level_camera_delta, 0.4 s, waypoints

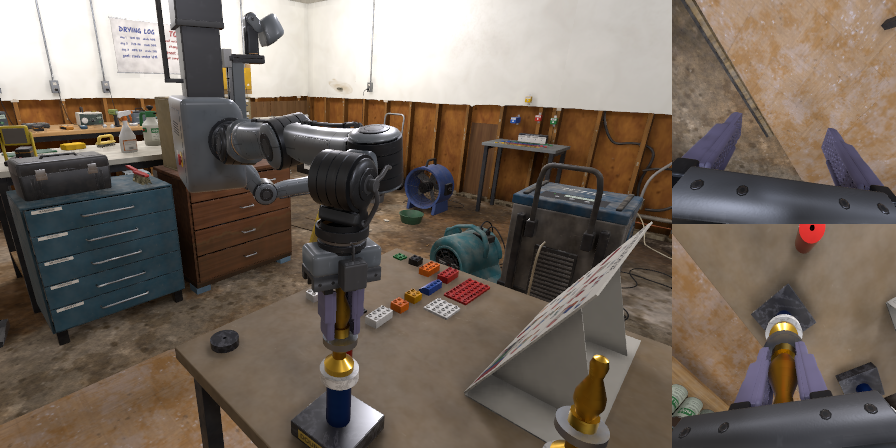R 11 321 471, 0 100 0, 92 0 38, 28. L 38 599 1730, 1 100 0, -31 0 -95, 94. Base. Camera 1323, 1 34 94, 100 -1 0

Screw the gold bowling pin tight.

R499508503500569500511 L499500502500500500500 B500500500
